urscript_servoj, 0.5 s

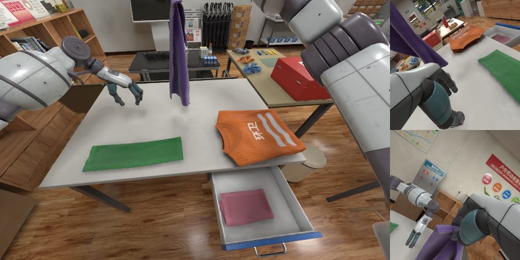R joints 122 24 -55 61 120 -75 -44, 870 5 1314, 5 47 -88, 9 88 47, 0, tips 22 49 153, 29 68 155, 6 64 154. L joints 100 49 -61 81 106 -80 -57, 791 266 953, -1 0 -100, -9 100 0, 53, tips 22 -21 153, 30 -94 155, 6 -95 154. Torso joints 402. Base. Head -6 49. Camera 225 -7 1350, 66 -6 -75, -10 -100 0
servoj([2.1235, 0.4182, -0.9681, 1.0618, 2.0933, -1.3038, -0.7724]) # right
rq_move(255) # right
set_thumb([0.022, 0.049, 0.153]) # right
set_index([0.029, 0.068, 0.155]) # right
set_middle([0.006, 0.064, 0.154]) # right
servoj([1.7400, 0.8592, -1.0698, 1.4201, 1.8506, -1.4037, -0.9954]) # left
rq_move(142) # left
set_thumb([0.022, -0.021, 0.153]) # left
set_index([0.030, -0.094, 0.155]) # left
set_middle([0.006, -0.095, 0.154]) # left
set_torso([0.402])
set_base([0.000, 0.000, 0.0000])
set_head([-0.0983, 0.8513])

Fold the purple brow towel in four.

servoj([2.1277, 0.4088, -0.9625, 1.0441, 2.1007, -1.3208, -0.7855]) # right
set_thumb([0.025, 0.077, 0.142]) # right
set_index([0.029, 0.050, 0.147]) # right
set_middle([0.006, 0.055, 0.150]) # right
servoj([1.7396, 0.8597, -1.0696, 1.4210, 1.8509, -1.4037, -0.9953]) # left
rq_move(144) # left
set_thumb([0.022, -0.022, 0.153]) # left
